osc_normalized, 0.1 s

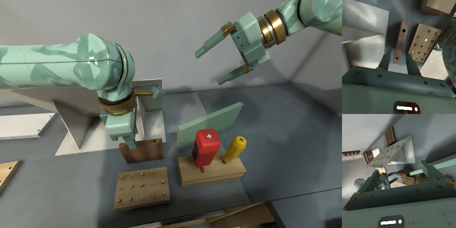R 520 -180 294, 28 68 -68, -1 -71 -71, 110. L 418 62 152, 0 0 -100, -100 0 0, 40. Base. Head -9 45. Camera 204 -13 447, 70 -11 -71, -16 -99 0

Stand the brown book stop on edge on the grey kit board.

[-0.005, 0.001, 0.018, 0.000, 0.000, 0.000, -1.00, -0.004, 0.001, 0.018, -0.001, -0.006, 0.000, 0.28, 0.000, 0.000, 0.000, 0.000, 0.000]
